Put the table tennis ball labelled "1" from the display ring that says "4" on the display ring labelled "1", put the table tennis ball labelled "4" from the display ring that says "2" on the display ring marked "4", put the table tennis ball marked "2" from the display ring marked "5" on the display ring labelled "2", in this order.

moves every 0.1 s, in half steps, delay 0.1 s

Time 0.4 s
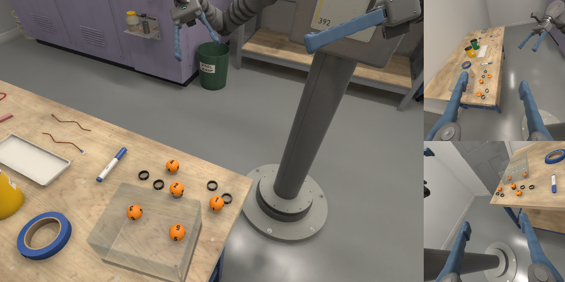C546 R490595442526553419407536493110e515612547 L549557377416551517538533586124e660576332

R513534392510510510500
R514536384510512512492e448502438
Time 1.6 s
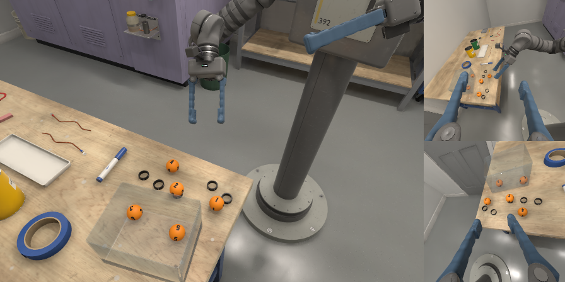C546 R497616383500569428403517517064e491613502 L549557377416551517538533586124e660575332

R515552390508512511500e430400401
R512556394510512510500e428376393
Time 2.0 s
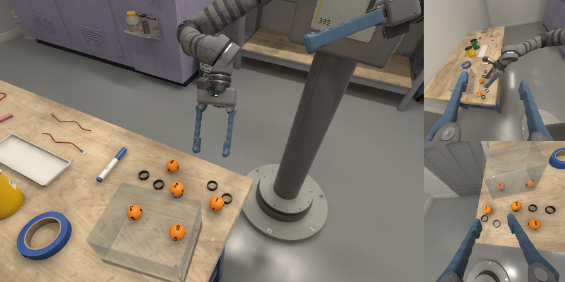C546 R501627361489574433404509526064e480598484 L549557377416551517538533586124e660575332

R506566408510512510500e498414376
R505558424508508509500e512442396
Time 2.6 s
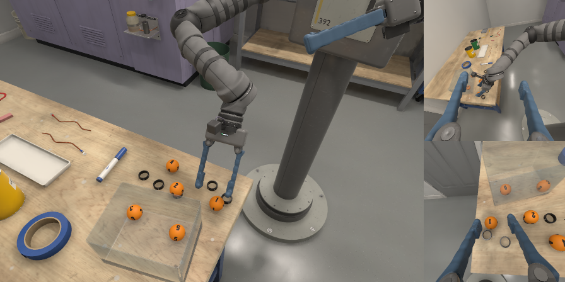C546 R502640343478576439406500533064e479580457 L549557377416551517538533586124e660575332

hold
hold
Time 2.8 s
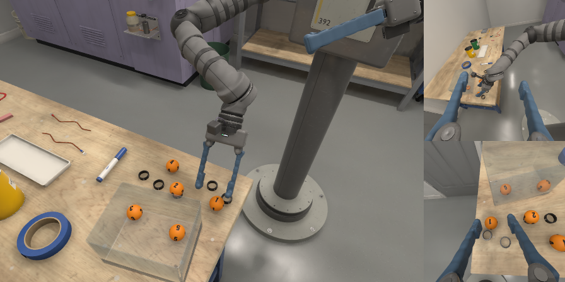C546 R502640343478576439406500533064e480580457 L549557377416551517538533586124e660576332

R503516485
R505532471
R506548466e523516468
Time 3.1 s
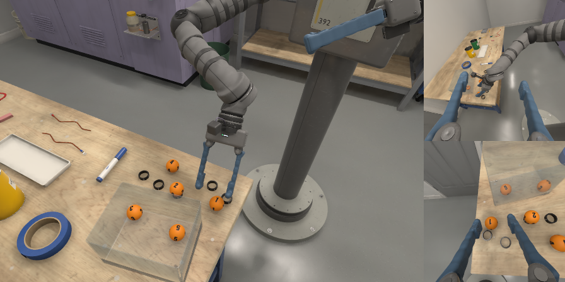C546 R502641342478576439406500533064e480581457 L549557377416551517538533586124e661576332

R503552473e519512472
R503544485e513506481
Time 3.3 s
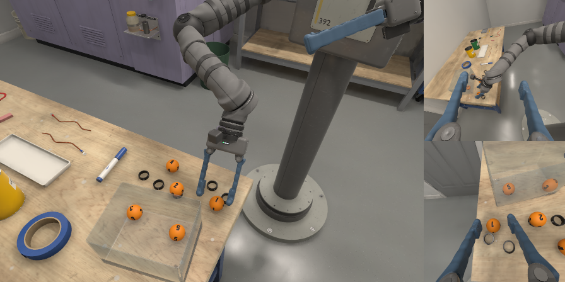C546 R503645339479577439406500533064e482583454 L549557377416551517538533586124e660576332

R501532494e508506490
R500518498
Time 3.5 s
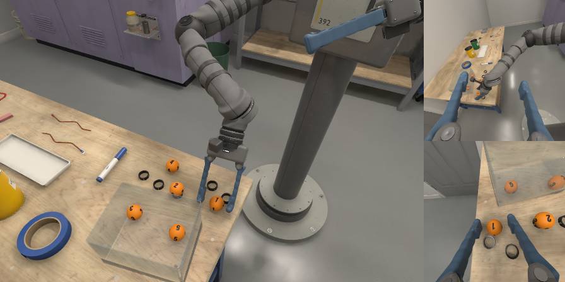C546 R503649337478577439406500533064e484583452 L549557377416551517538533586124e660576332

hold
R500502500
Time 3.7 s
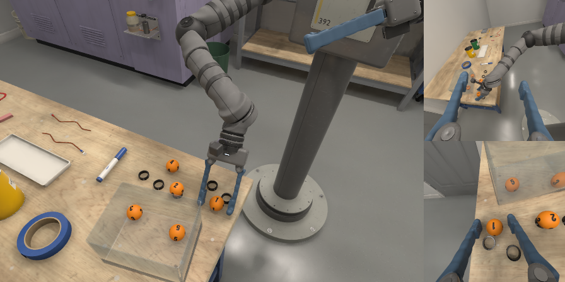C546 R503651337478576439406500533064e484584451 L549557377416551517538533586124e660576332

R502498500500500500463
R500500500
hold
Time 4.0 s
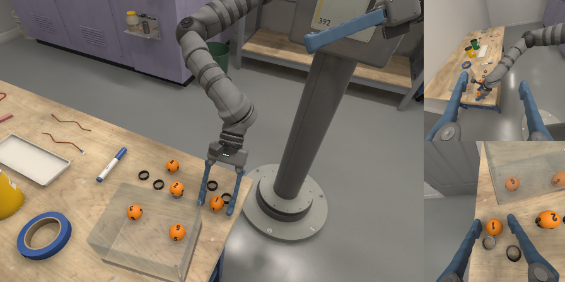C546 R503652337479576439406500533064e484584451 L549557377416551517538533586124e660576332

hold
hold
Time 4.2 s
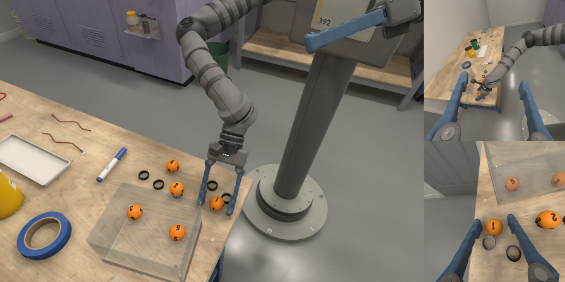C546 R503652337478576439406500533064e484584451 L549557377416551517538533586124e660576332

hold
hold
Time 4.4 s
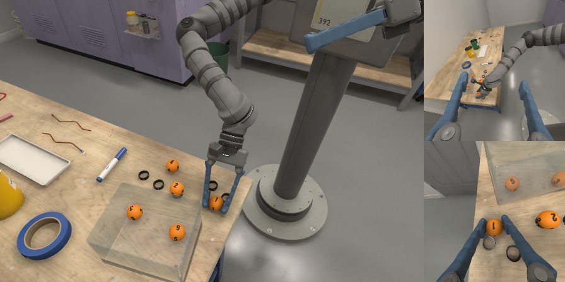C546 R503652337478576439406500533035e484584451 L549557377416551517538533586124e660576332

hold
hold
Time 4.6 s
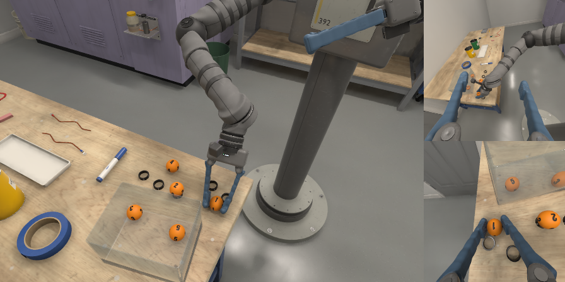C546 R503652337478576439406500533032e484584451 L549557377416551517538533586124e661576332

hold
R500486502500498500494
R501470506502494500500
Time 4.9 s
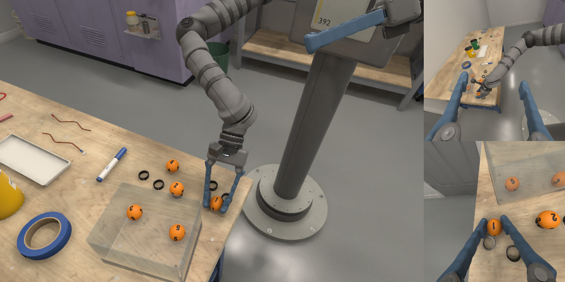C546 R503652337478576439406500533031e484584451 L549557377416551517538533586124e661576332

R499454516502484500500
R497450529504474499500
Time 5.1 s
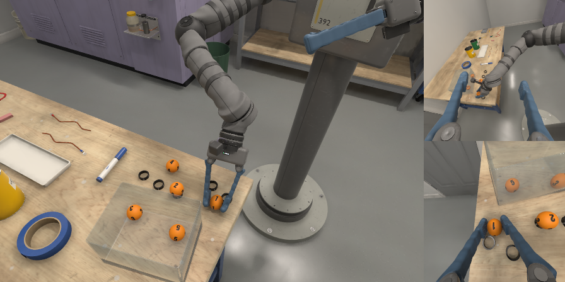C546 R503650337479576439405500532031e483583452 L549557377416551517538533586124e661576332

R497458539504470497500
R497470541504474497500
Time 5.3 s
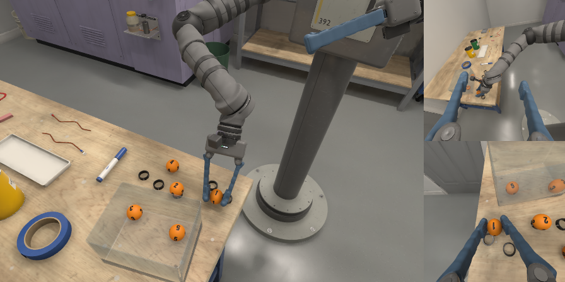C546 R503646339482577439404499528031e480579455 L549557377416551517538533586124e661576332

R497486529502482498500
hold
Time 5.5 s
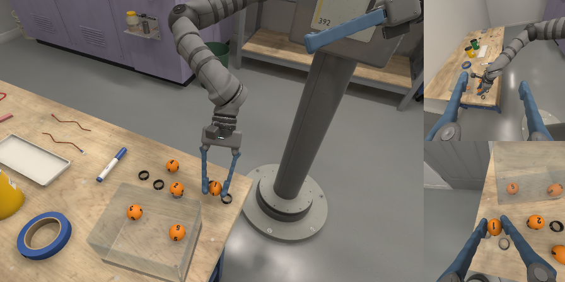C546 R503642342488578438402500518031e477577459 L549557377416551517538533586124e661576332

hold
hold
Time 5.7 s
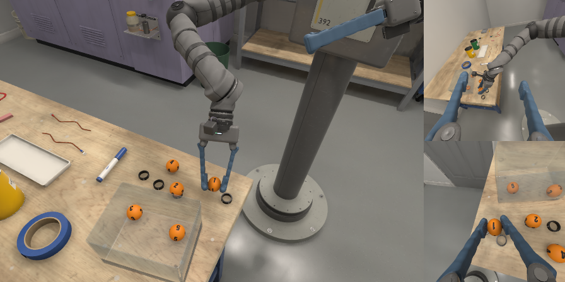C546 R503641345491578438401500514031e476576462 L549557377416551517538533586124e661576332

R499508514
R495516529
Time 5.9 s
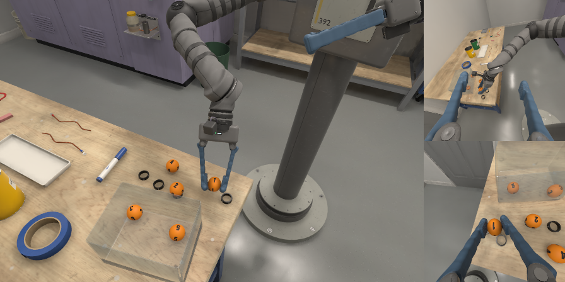C546 R503641345492578438401500513031e476576462 L549557377416551517538533586124e661576332

R493526542
R495532540
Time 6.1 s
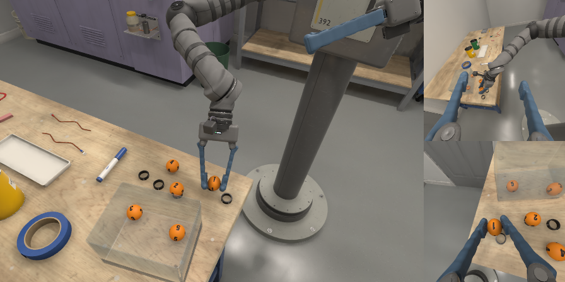C546 R503642346492578438401500513031e476577464 L549557377416551517538533586124e660576332

R497536531e496510523
R498534521e498510513
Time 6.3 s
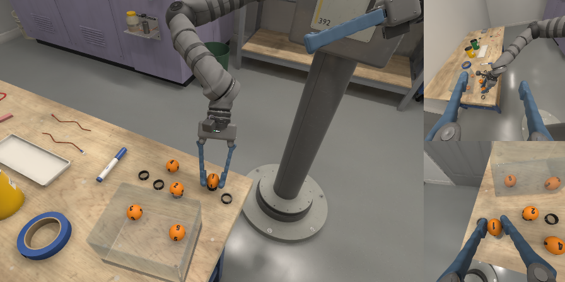C546 R502645351492578438401500513031e475578467 L549557377416551517538533586124e661576332

R498526511
R499518504502500500534
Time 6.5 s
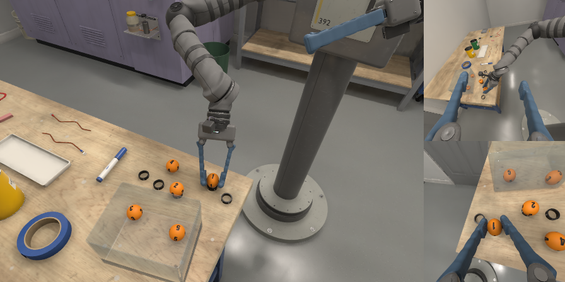C546 R502648353492578438401500513031e475579469 L549557377416551517538533586124e661576332

hold
R500504500
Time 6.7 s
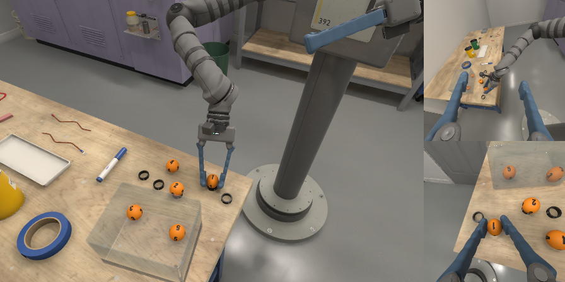C546 R501650354492578438401500513031e475580469 L549557377416551517538533586124e661576332

hold
hold
hold
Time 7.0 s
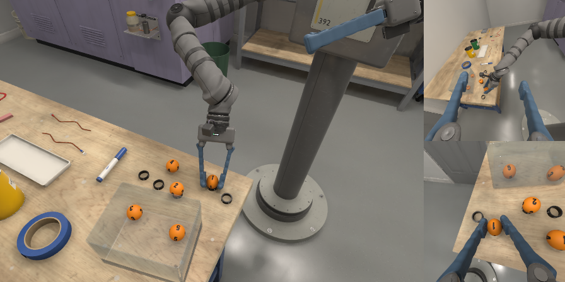C546 R501651354492578438401500513031e475580469 L549557377416551517538533586124e660576332

hold
hold
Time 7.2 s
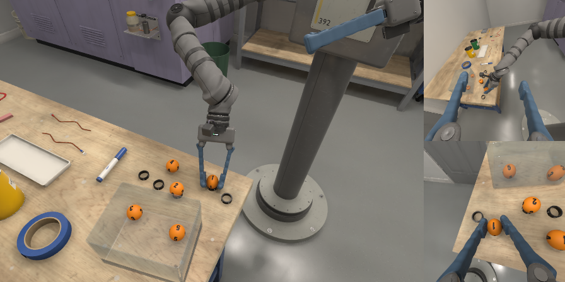C546 R501651354492578438401500513032e475580469 L549557377416551517538533586124e660576332

hold
hold
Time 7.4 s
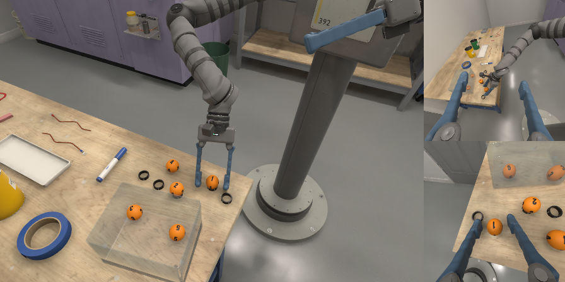C546 R501651354492578438401500513065e475580469 L549557377416551517538533586124e660576332

hold
hold
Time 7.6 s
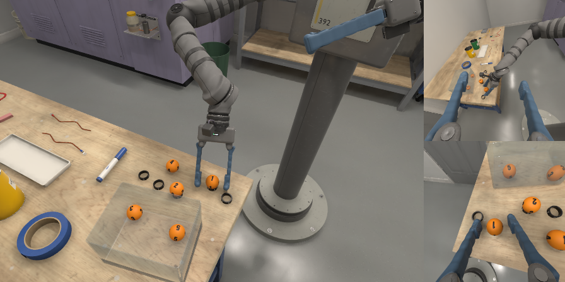C546 R501651354492578438401500513065e475580469 L549557377416551517538533586124e660576332

R500480500
R496460503
R483438507
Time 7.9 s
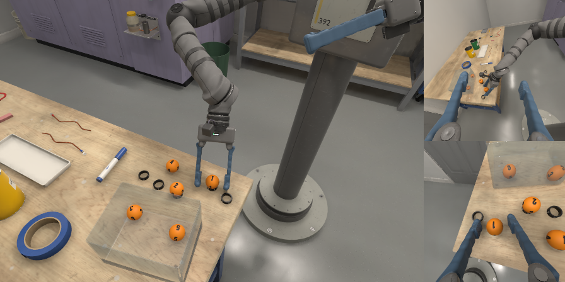C546 R501650354492578438401500513065e475579469 L549557377416551517538533586124e660576332

R466430516500498500500
R440442529500496500500
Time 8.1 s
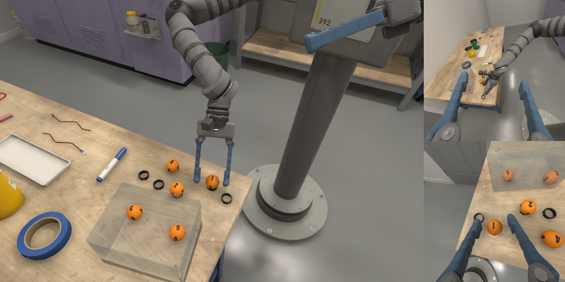C546 R500645354492578438401500513065e474577470 L549557377416551517538533586124e660576332

R418462541
R405488549500496500500
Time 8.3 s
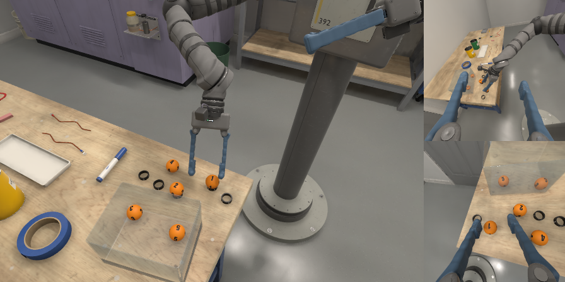C546 R496639356492578438401500512065e472573473 L549557377416551517538533586124e661576332

R403502550e486480570
R418512543
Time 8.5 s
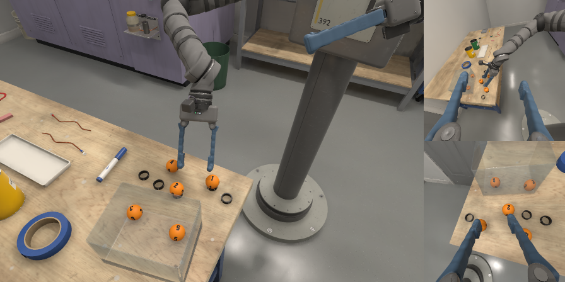C546 R490637359493578438401500511065e470571480 L549557377416551517538533586124e661576332

R435516532500498500500
R463514519
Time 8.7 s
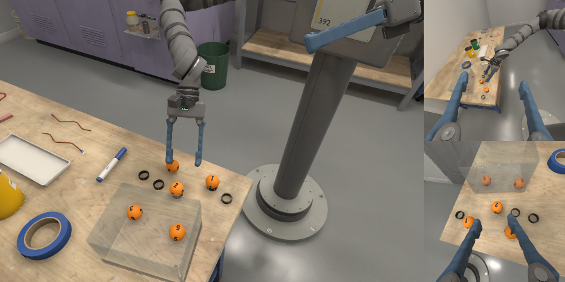C546 R479638365493578438401500510065e469569486 L549557377416551517538533586124e661576332

hold
hold
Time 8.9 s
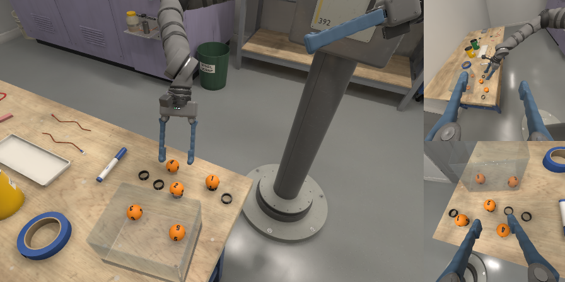C546 R475639367494578438400500510065e469569488 L549557377416551517538533586124e661576332

hold
R491518504
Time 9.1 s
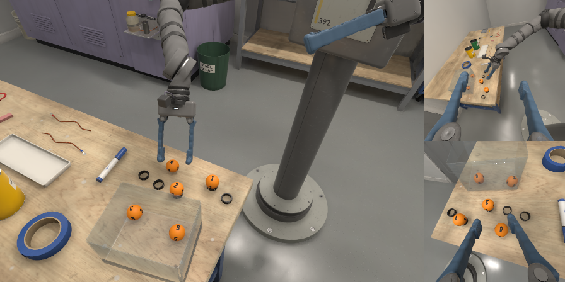C546 R475640367494578438400500510065e469569488 L549557377416551517538533586124e661576332

R483536507
R481554509
